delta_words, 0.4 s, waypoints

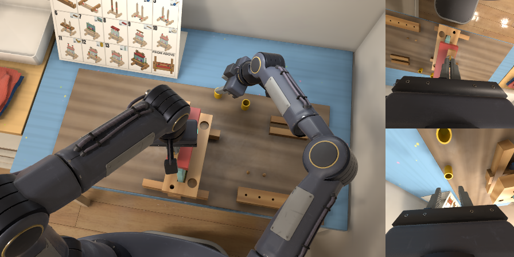R 82 1059 541, -45 86 22, -42 0 -91, 42. L -53 855 272, 1 100 -1, -100 1 2, 3. Base. Camera 1166, -1 94 35, 100 1 0

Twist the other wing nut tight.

R right 0 L right 0 tipaway 1 cw 50 close 3 B500500500
